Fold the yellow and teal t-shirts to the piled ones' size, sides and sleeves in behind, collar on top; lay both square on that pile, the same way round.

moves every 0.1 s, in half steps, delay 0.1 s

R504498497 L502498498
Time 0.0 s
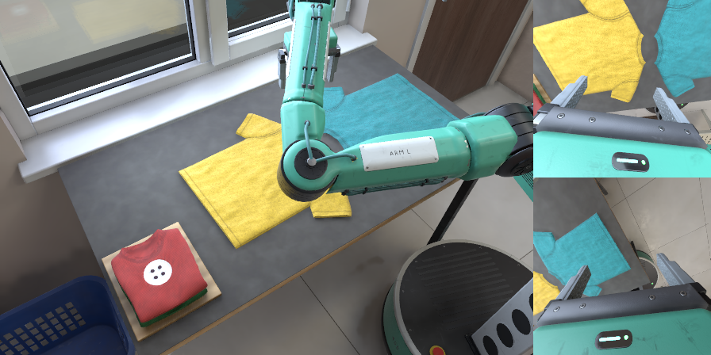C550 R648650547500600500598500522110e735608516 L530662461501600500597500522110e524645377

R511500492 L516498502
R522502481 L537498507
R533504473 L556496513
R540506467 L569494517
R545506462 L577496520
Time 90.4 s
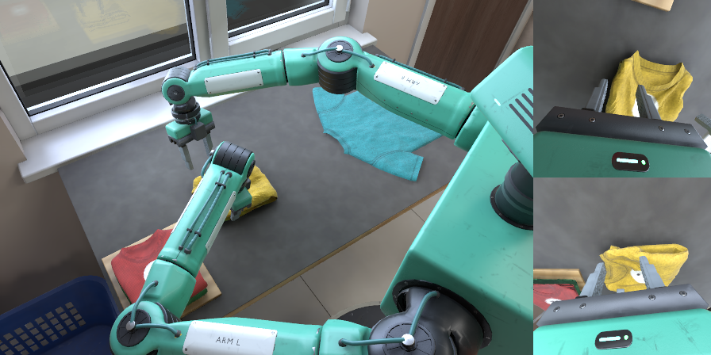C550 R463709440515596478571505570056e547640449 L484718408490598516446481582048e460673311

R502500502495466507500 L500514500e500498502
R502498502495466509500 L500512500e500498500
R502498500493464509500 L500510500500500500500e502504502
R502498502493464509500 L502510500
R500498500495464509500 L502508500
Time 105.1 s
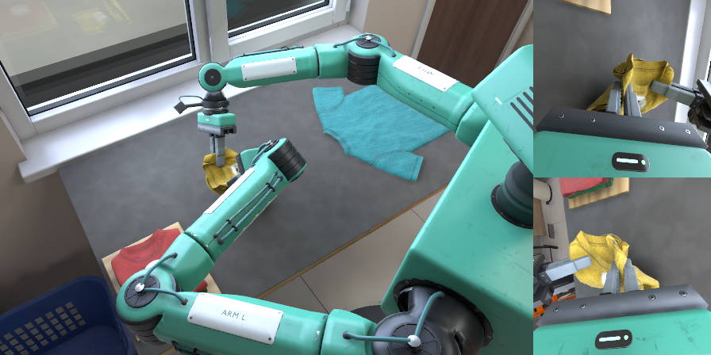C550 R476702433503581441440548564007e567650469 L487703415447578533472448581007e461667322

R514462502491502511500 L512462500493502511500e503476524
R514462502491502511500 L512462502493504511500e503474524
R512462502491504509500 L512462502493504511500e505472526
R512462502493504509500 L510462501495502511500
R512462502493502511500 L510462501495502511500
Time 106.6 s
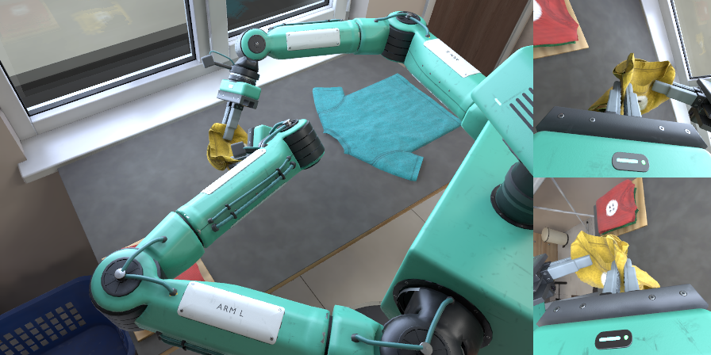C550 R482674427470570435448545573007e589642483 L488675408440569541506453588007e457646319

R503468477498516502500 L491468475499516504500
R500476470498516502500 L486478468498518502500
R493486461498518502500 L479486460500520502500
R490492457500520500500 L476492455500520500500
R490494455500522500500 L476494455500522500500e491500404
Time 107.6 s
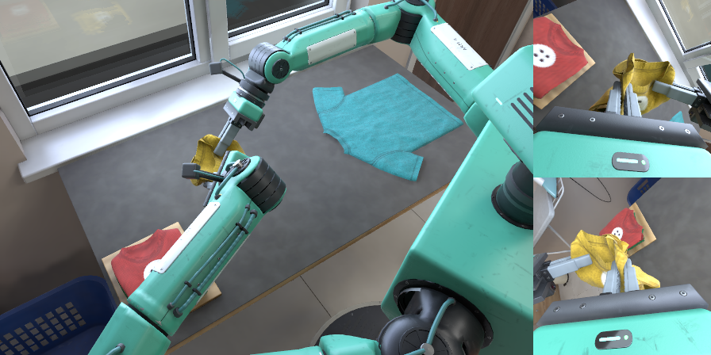C550 R479667408448568449476545586007e589628482 L477667388457568559539455580007e454643278

R492492457500520500500e475450477 L476492457502520500500
R492492455500522500500e472450473 L476492459500520500500
R492492457500522500500e470448470 L477492461498522500500
R492492457500520500500e467448466 L477492461500522500500
R492492457500520500500e465452462 L478492458500520500500
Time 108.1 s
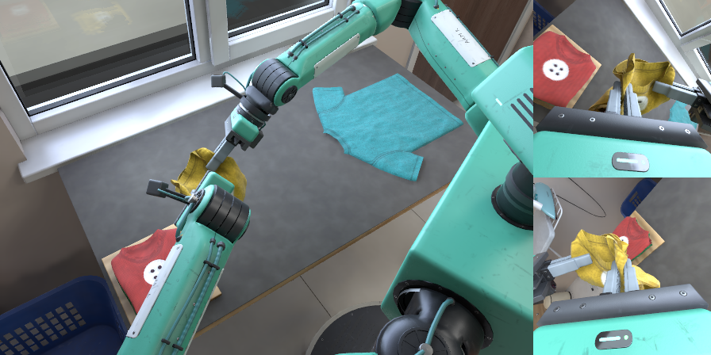C550 R476665396439568460492546589007e583614475 L471666376470568567554454571007e460644254

R492492455498522500500e465458460 L478494458500520500500
R492494455498522500500 L477492461500520500500
R493498459500520500500 L479496464500520500500
R493500461500520500500 L482500468500520502500
R495502462500520500500 L482504468500518502500
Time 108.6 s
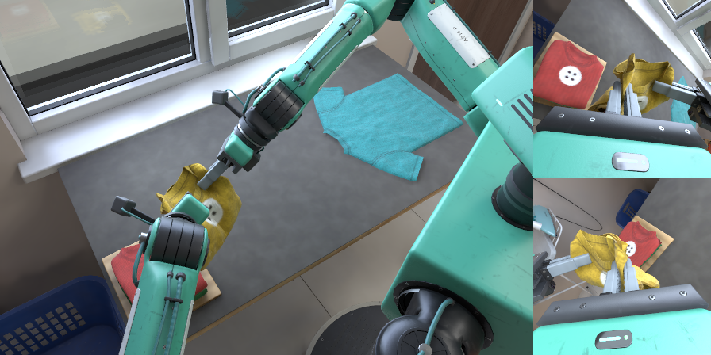C550 R473664384432568472509546589007e574603465 L464665366483568571566454559006e469643236

R495504462500520500500e459494463 L484504468500518500500
R495504460500520500500 L484504468500518500500
R495504460500518500500 L484504468500520500500
R493504461500518500500 L482504468500520502500
R493504461500518500500 L482504468498518502500
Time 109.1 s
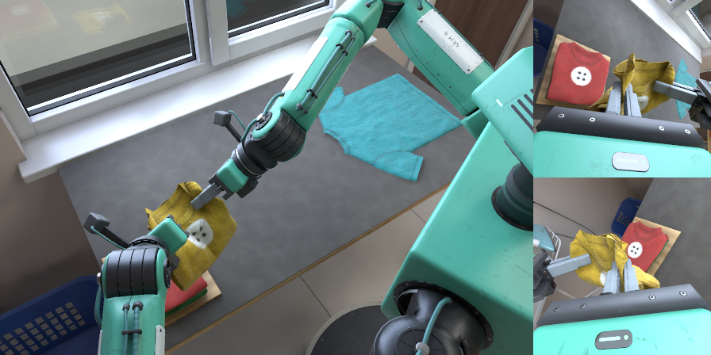C550 R471666373428568484524546586007e564602455 L459667357496568574575454546006e476644226

R495504460500520500500e460496453 L484504468498518500500
R495504460500520500500e461494449 L484502470500518500500
R493502461500518500500e463496450 L484502470500518500500
R493504461500518500500e463500446 L484504468500520500500
R493504461500518500500e462500444 L484504470500520502500
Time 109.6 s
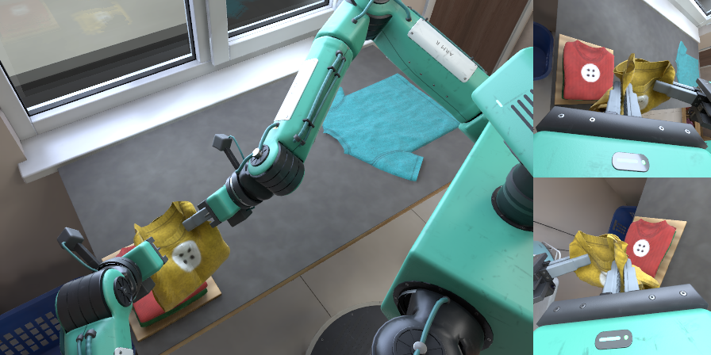C550 R469667362427568497539546580007e553601442 L454668349509568573582454533006e480643222

R493504459500518500500e464502442 L484506470498518502500
R495504458500520500500e466502440 L484504470498518500500
R495504462500518500500e470504443 L486504472500516500500
R497500476500510500500 L492500483500510500500
hold
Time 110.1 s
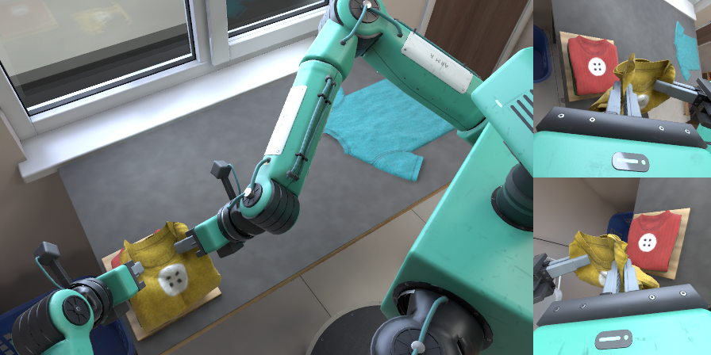C550 R466669352427568509551546573007e545601427 L449670340520568571587454519006e482643220

hold
L504498501
hold
hold
R502498500
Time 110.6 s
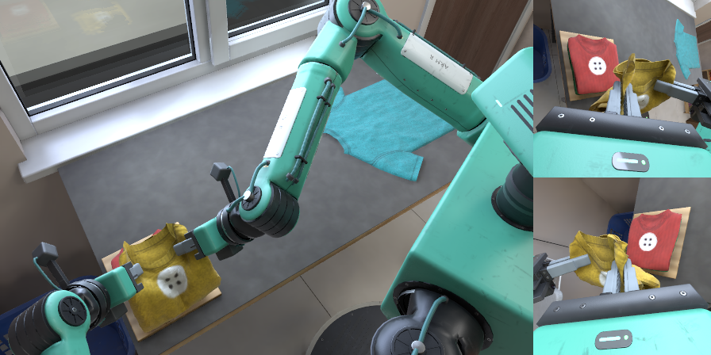C550 R466669351427568509552546572007e544601426 L449670340521568570587454519006e482644220

L502498500
R502498502
hold
hold
hold
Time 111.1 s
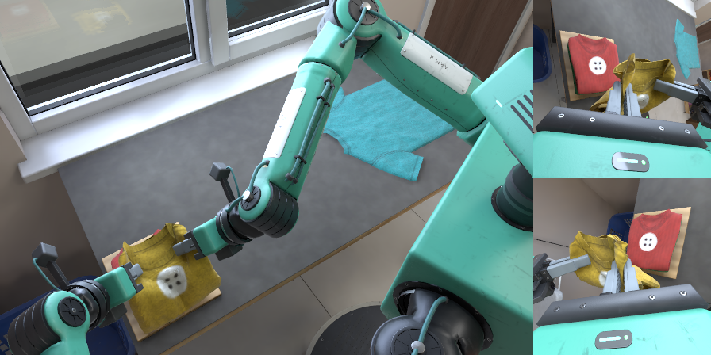C550 R466669351427568509552546572007e544601426 L449670340521568570587454519006e482644220

hold
hold
hold
hold
hold
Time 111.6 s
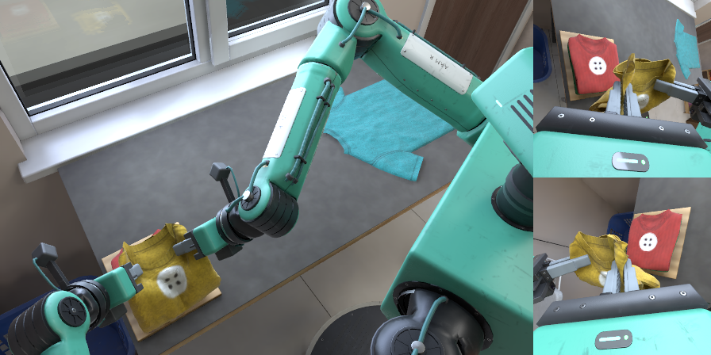C550 R466669352427568509552546572007e544601426 L449670340521568570587454519006e482644220

hold
R496508513498502498500 L496508513498502500500
R487518526496502497500 L487518524496502499500
R482522533494500497500 L482522533494500497500
R482522533494500497500 L480522533494498497500
R484522530494500497500e501520520 L484520530496500497500
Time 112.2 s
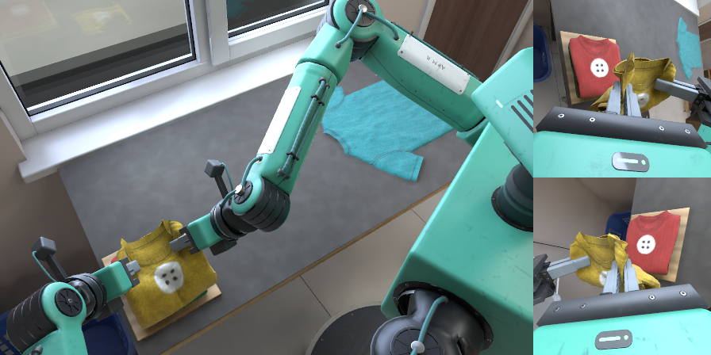C550 R463672356428569508553547571007e544605429 L446673344522570568586453520006e478645225

R484520530496500497500 L484520528496500499500
R484520528496500497500 L482520529494500499500
R484522530494500497500 L482520531494500497500e474504536
R484520532494500497500 L482520531496500497500
R486520530494500497500 L484520530496500497500
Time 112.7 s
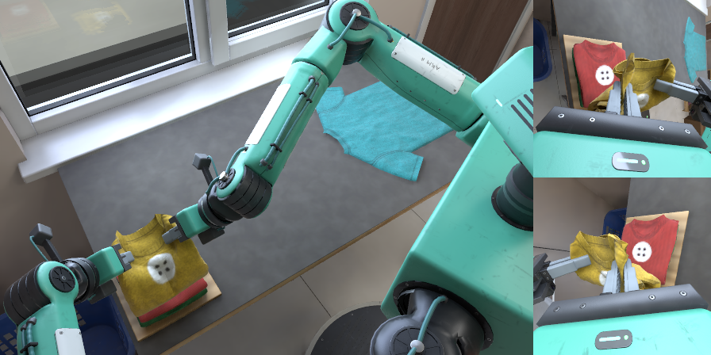C550 R457679364431572504554549568007e545611435 L441680352525572565585451522006e470647234

R485524526494500497500 L487526526494500497500
R489530522491500495500e500526514 L489530522492498497500
R491532521491500495500 L488532520489498495500
R491532521491502495500 L488532520491500495500
R491532521491500493500 L489532522491500495500
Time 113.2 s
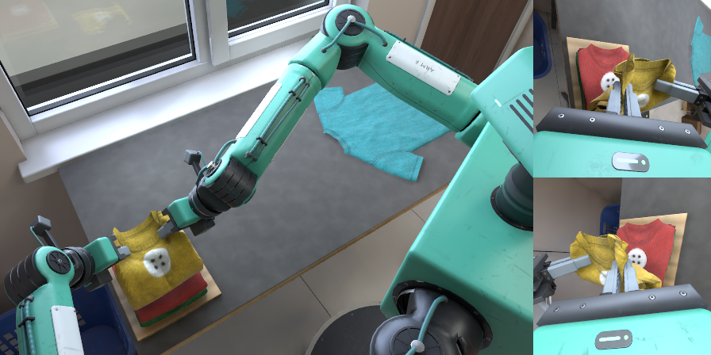C550 R453686371434575499556551565007e545617440 L436687359527575560582450526006e465649243

R491532521491500493500 L490532519491500495500
R492528517489500495500 L492528517489500493500
R494526513489500495500e499528508 L494526513489500493500
R495524511489500495500e501522508 L494524513489500493500
R495526511489500493500 L495524511491500493500
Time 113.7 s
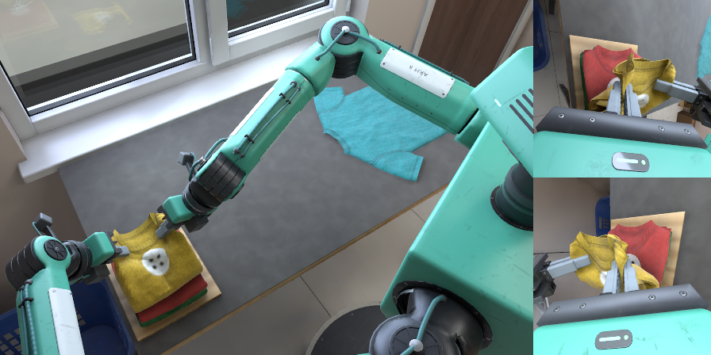C550 R450695375438578492559553560007e546625444 L433696364532578553579447530006e461652253

R496526513487500494500 L496524513491500493500
R496526513487500496500 L495526511489500493500
R498524512489500495500 L496526513489500491500
R497524510489500493500 L495526511489500491500e491504538
R497522508489500495500 L497522506491500493500
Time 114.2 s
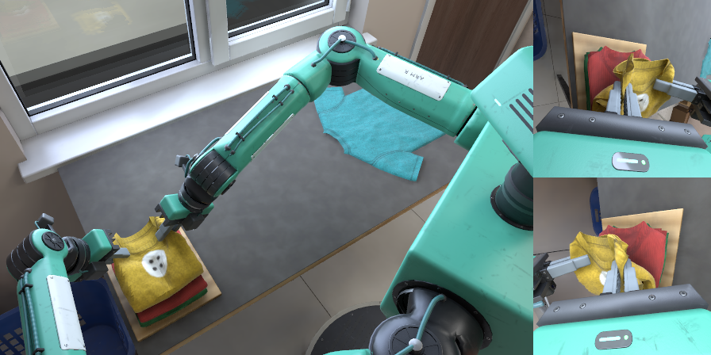C550 R448703379443580483562556555007e546633447 L431704367538580545575444535006e458654261

R499520506488500498500 L499518506493502493500
R501518506488500498500 L501518504493500491500
R501518506488500498500 L501518504491500491500
R499518504490500497500 L499518504491500491500
R501518504487500496500e503530504 L499518506493500491500
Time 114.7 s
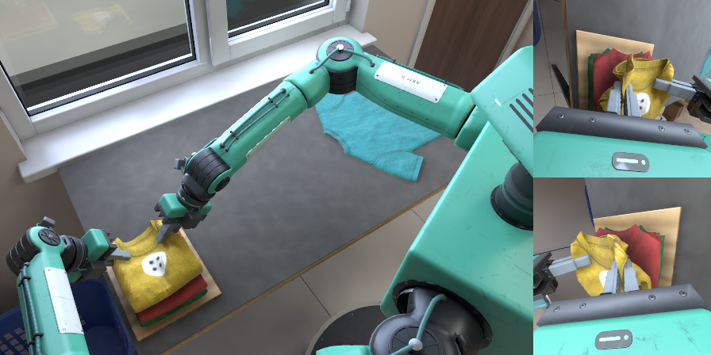C550 R447709380446580474564559549007e548641450 L430710369545580539570441539006e456656269

R501518504487500496500e503528504 L501520504493500491500e496508533
R501518504490500497500 L501518504493500493500
R502510502494500499500 L500508502496500497500
hold
R502498502
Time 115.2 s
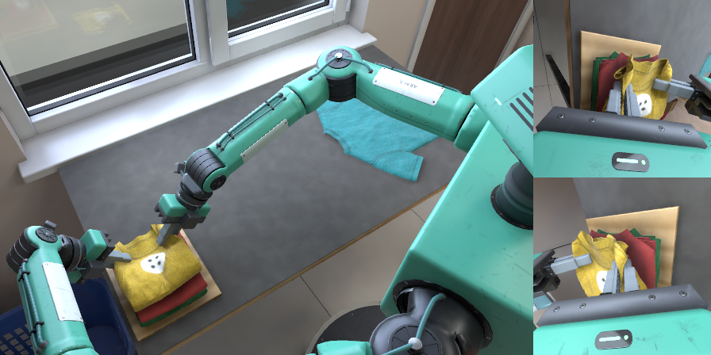C550 R446714381449579467566561543007e549647451 L429715370551579534566438543006e455657275

hold
R502498502500500502500 L502498500500500500500
R504500501497500506500 L500498500503500496500
R504500501493500511500 L500498500507500489500
R504498501491500511500 L500500498508500487500
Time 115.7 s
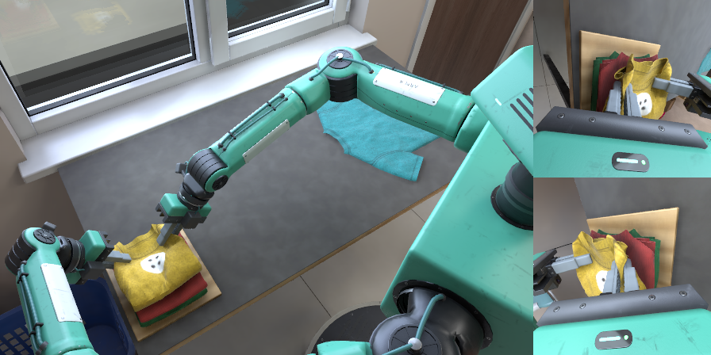C550 R446714382446577465564564542007e549648452 L429715370553577535564436542006e455658275

R506498501492500513500 L500500498508500487500
R506500501492500513500 L500498498509500489500
R506500501492500513511 L500498498507500489512
R504496501e507504507 L502498498
R504494499e500500500 L502496500502500498500
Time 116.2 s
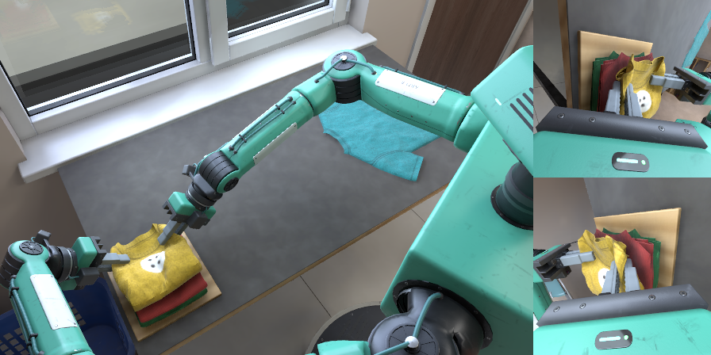C550 R447714382438567460557574537017e553652456 L429715369562567541556426537018e456662277

R501492496e497502496 L504492501
R502494498e497502496 L504492501
R502494498e496498497 L506494501
R502494500 L504494501
R508496503 L497494496
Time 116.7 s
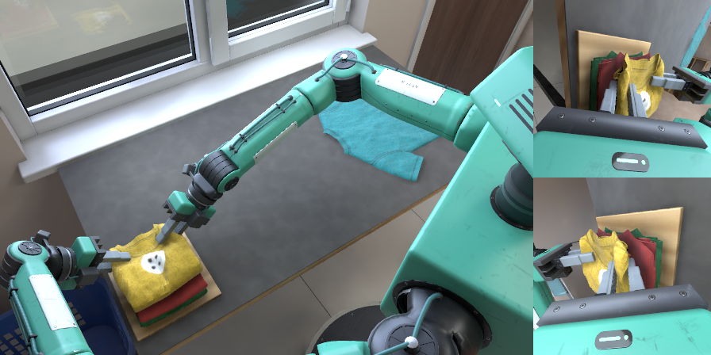C550 R446713382438567460556574537018e553651456 L429714370562567541556426536019e456662277

R515496508 L489494493
R519498510 L487498490
R520500512 L487500490e498494514
R520500512 L487500490
R519498510 L487498490
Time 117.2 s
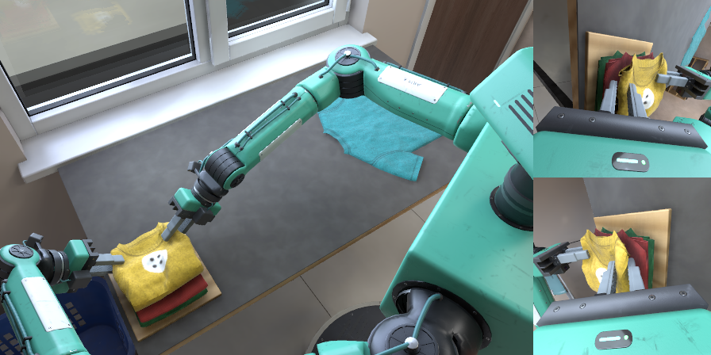C550 R450713384438567460556574537018e556651459 L425714367562567541556426536019e455662277

R519498510 L486500488
R519498510 L486498488
R520498512 L487498490
R519500510 L487498490
R520500512 L487498490
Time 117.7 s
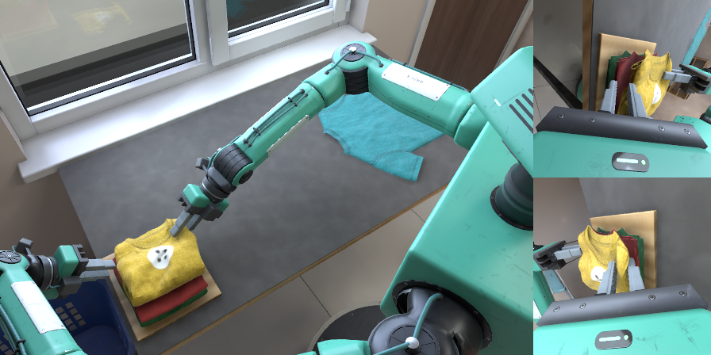C550 R454713387438567460556574537018e559651463 L421714364562567541556426536019e455661279

R519498510 L487496490
R519498510 L489496491
R519496510e509490509 L489496489
R521488507503500496500e505480505 L488488487497500504500
R521478507507500491500e503472504 L488478485493500509500
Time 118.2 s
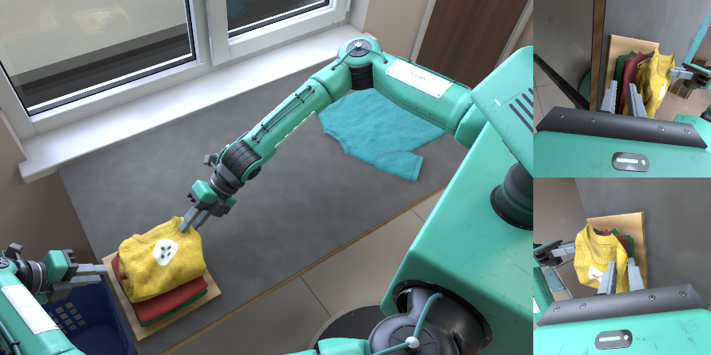C550 R459713390438568460557574537018e563650466 L417714362562567541556426537019e455661280

R523472505507500489500e500468502 L488470483492500513500
R523472505506500487527e496462501 L490472483492500513527
R518470500508500485500 L498468486492500515500
R511464492510500485500 L507464491490500515500
R509462489512498484500 L511460492490500515500
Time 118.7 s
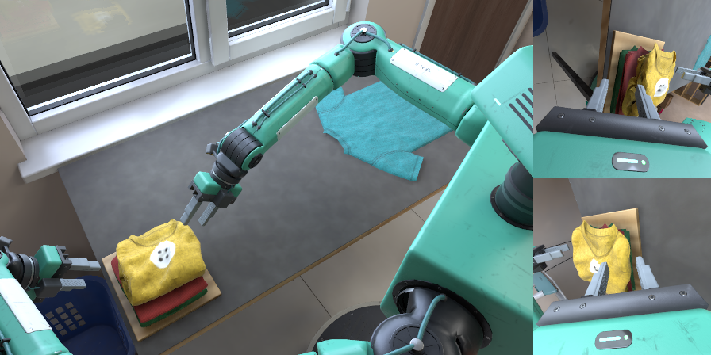C550 R463706390447577465565564542045e563641466 L414707358553577535565436542046e455655276

R509464491512498482500 L511462492488500518500
R509464491510500483500 L509464491488500518500
R509462491510500485500 L511464492490500515500
R509462491510500485500 L511464492490500515500
R509464491510500483500e478464471 L511462492490500517500e501470490
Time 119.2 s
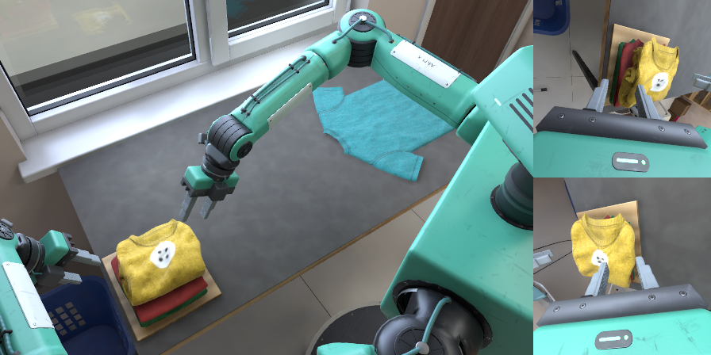C550 R465696388459587474573548548045e558630461 L417697355541587527573451548046e455648269

R509464491512500482500 L513462492488500518500
R509464491512500484500 L511460491488500516500
R511464491510500485500 L511462491490502515500
R509464491510500485500 L511464492490502515500
R509464491510500483500 L511464492490500517500
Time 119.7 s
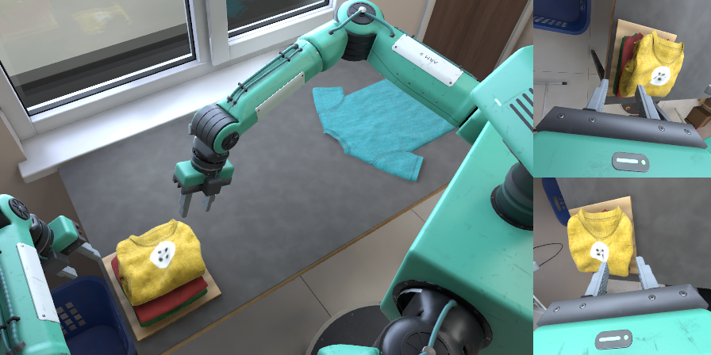C550 R467687385474595483580532552045e553621453 L419688353526595517580468552046e456641265

R509462491512500482500 L511462492490500517500
R509464491512500484500 L511462491488500516500
R509466491510500485500 L511466492490500513500
R507478495 L508476497493500509500
hold
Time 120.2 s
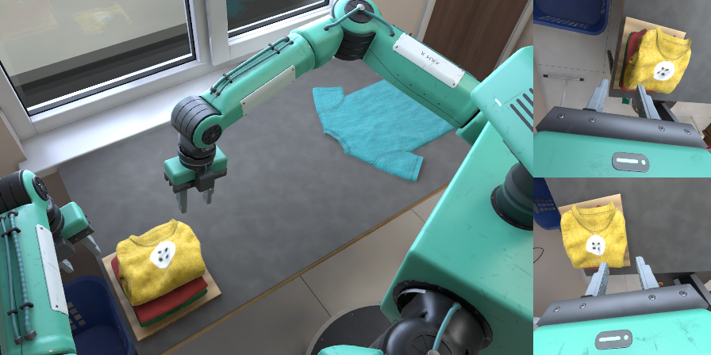C550 R469678383488599492583514554045e549614444 L421679351512599508583485554046e457636264

R502498502500500500500
hold
hold
hold
hold
L504496501
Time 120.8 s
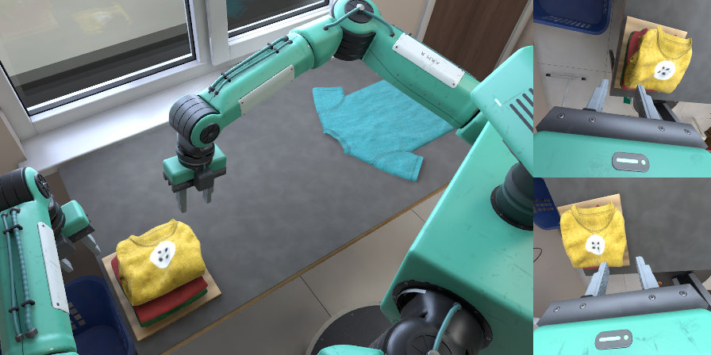C550 R469678383488599492583514554045e548614444 L421679351512599507583486554046e457635264

hold
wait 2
R503508504502486502510e498506500 L506498499502506502505
R503518508503470504500e499514504 L508500497504514503500
R505522509503464504500 L510502497505516505500e501500494
R503522510504464503500 L510502499504516503500e503498492
